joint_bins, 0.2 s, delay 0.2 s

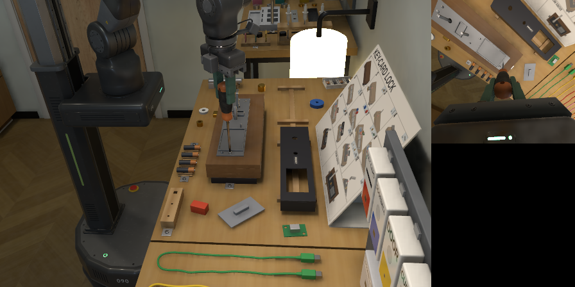R joints 35 37 75 0 69 -79, 459 -362 239, 0 0 -100, 70 -72 0, 31. Torso joints 486. Camera 584 -1263 721, -14 81 -56, 99 12 -8

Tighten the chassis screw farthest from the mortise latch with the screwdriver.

128 127 129 128 127 215 50 128
